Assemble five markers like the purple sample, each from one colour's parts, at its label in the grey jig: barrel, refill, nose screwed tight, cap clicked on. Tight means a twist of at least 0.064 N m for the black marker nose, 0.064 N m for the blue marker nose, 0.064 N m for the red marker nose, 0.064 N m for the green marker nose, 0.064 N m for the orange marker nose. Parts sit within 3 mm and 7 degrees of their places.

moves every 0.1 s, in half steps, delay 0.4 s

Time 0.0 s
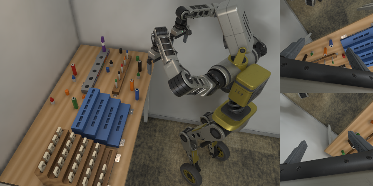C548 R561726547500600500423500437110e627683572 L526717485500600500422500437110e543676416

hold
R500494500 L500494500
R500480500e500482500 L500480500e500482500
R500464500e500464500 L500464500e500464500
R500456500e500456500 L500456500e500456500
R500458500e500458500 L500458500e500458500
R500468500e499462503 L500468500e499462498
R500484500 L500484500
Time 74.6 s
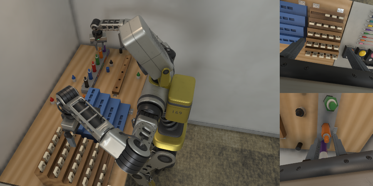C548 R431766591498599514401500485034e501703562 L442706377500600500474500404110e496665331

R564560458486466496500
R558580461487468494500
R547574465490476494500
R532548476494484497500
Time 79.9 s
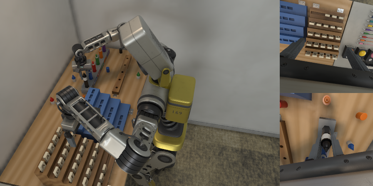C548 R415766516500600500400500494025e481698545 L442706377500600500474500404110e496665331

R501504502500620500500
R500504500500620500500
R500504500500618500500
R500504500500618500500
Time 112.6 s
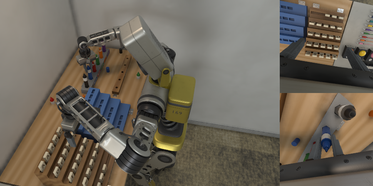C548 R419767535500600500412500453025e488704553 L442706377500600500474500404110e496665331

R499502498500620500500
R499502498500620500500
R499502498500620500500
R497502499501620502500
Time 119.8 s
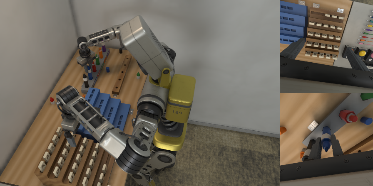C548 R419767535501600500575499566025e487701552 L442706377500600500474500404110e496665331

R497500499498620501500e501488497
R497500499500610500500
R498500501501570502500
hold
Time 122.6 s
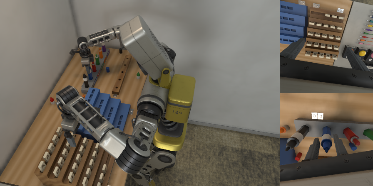C548 R419767535500600500481500598037e488702553 L442706377500600500474500404110e496665331

R500500500500408500483
R500502500499456498500
R500502500500488500500
hold
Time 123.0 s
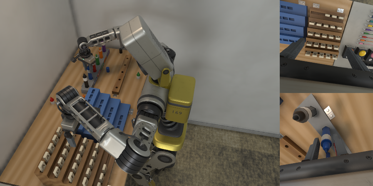C548 R419767535500600500412500547037e488703553 L442706377500600500474500404110e496665331

R500502500500528500492
R498502501500574500500
R500502500500608500500
R500502500500618500500
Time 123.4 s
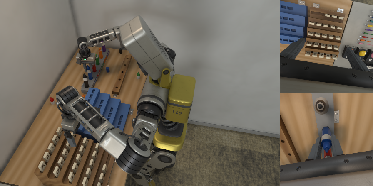C548 R419767535500600500400500506025e488703553 L442706377500600500474500404110e496665331

R500502500500620500500e502490499
R500502500500620500500
R500502500500618500500
R500502500498618501500
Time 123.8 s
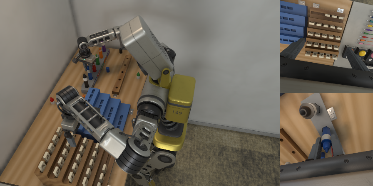C548 R419767535500600500414500551025e488703553 L442706377500600500474500404110e496665331

R500502500498620501500
R499502498500620500500
R499502498500620500500e498490497
R499500498501620502500
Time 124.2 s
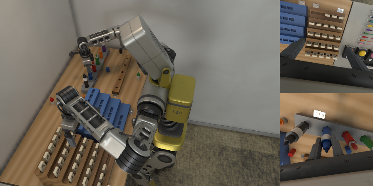C548 R419767535500600500485500599025e488702553 L442706377500600500474500404110e496665331

R499500498501618502500
R497502499498618501500
R497502499498620501500
R497502499501620502500
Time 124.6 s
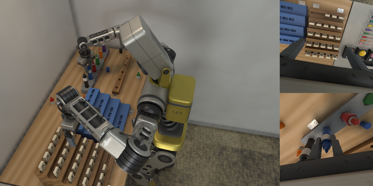C548 R419767535501600500568499574025e488700552 L442706377500600500474500404110e496665331

R497502499501620502500e501488497
R497502499499620503500
R497502499499592503500
R497500499498546501500
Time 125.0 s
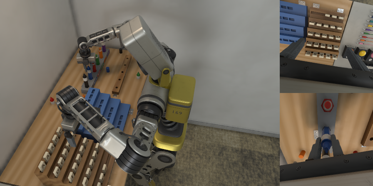C548 R419767535501600500600499494025e487699552 L442706377500600500474500404110e496665331

R498500501
R498500501500504500500
hold
hold
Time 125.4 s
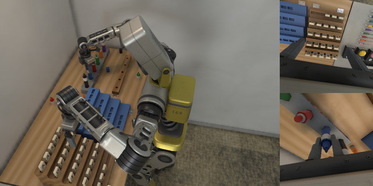C548 R419767535500600500569500428025e487697552 L442706377500600500474500404110e496665331

R498500501500502500519
hold
hold
hold
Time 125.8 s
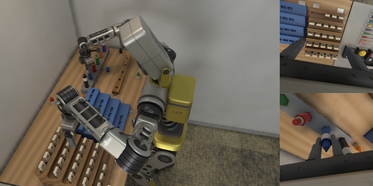C548 R419767535500600500561500421025e487697552 L442706377500600500474500404110e496665331

R499480498502496499500
R495446496502488496500
R482428485508468493506
R460436468516438488500
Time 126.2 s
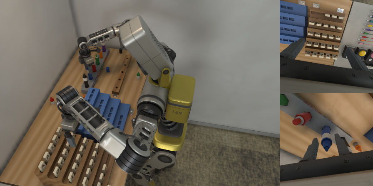C548 R419767535500600500560500420044e487697552 L442706377500600500474500404110e496665331

R437458449523416484500
R423482436529406486500
R418506432532402491500
R418528435531400498500
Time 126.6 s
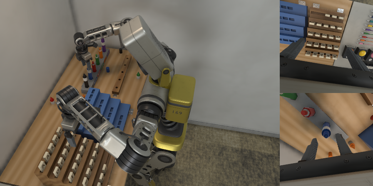C548 R416756532503600504573500432050e485694549 L442706377500600500474500404110e496665331

R419542436533400504500
R419548436531400510500
R418548435528398516500
R418548435527398522500
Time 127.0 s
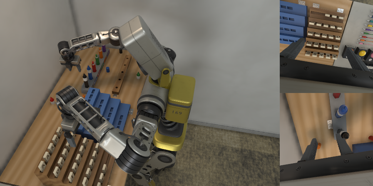C548 R400754519501596528600500496050e470694525 L442706377500600500474500404110e496665331

R419550436521400525500e498522501
R419550434514400529500e499528510
R427548439509410527500
R440544449504428523500
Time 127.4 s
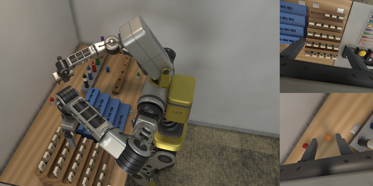C548 R382763505468587538576500565050e465700513 L442706377500600500474500404110e496665331

R458532464500452516500
R479516484501478509500
hold
hold
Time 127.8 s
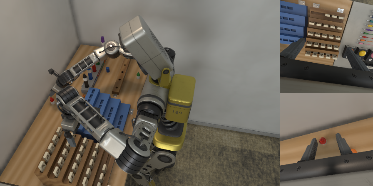C548 R366774492434575512518500598050e464707513 L442706377500600500474500404110e496665331

hold
hold
R502534503
R505568504
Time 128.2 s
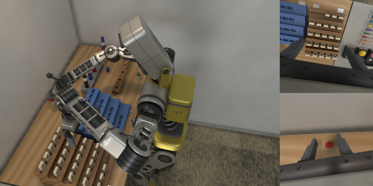C548 R362777488429571502503499600050e464713512 L442706377500600500474500404110e496665331

R504570502
R500546500500500500460
R501522497500500500460
R502508499500500500471
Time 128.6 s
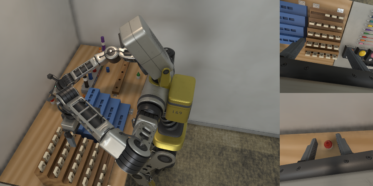C548 R363781489429571502503500600050e464715512 L442706377500600500474500404110e496665331

hold
R500506500
R500500500499500498500
R504492502499498498500
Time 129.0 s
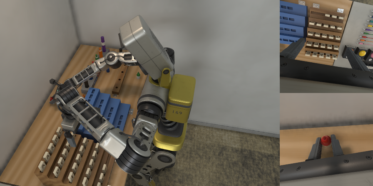C548 R363789489429570502503499600025e464722508 L442706377500600500474500404110e496665331

R516470519500486500500
R532446539500474500500
R551432556499464498500
R566428565499456498500
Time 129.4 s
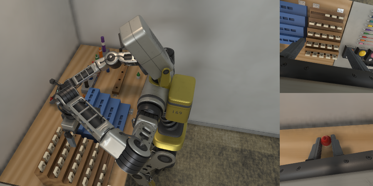C548 R363789489429571502502500600025e464722508 L442706377500600500474500404110e496665331

R569426571498454501500
R569426571498454501500
R573430573500454500500
R578438577500452500500
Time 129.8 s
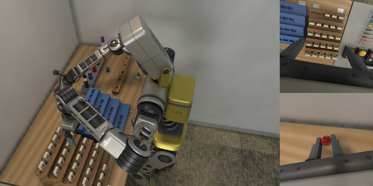C548 R371778498431571488482500598025e468712526 L442706377500600500474500404110e496665331

R581448582500452500500
R583458586499452498500
R584464588497452499500
R585468589498452501500
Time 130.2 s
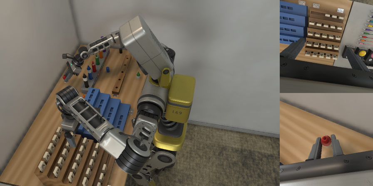C548 R386763514438571466451499587025e485708551 L442706377500600500474500404110e496665331

R584486588500452500500
R582506584500454500500
R570520572499464498500
R556522555499474498500
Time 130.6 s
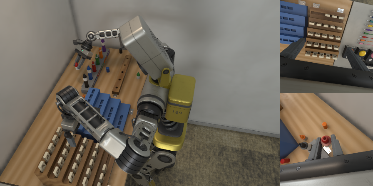C548 R404754532454571447424500565025e500711562 L442706377500600500474500404110e496665331

R532514530500484500500
R512506512
hold
hold
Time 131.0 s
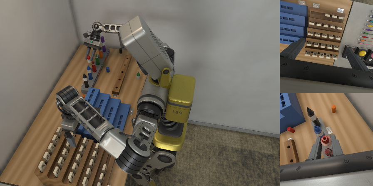C548 R418755548469571436410500543025e505714564 L442706377500600500474500404110e496665331

R500514500
R499526498
R499532498
R500528500
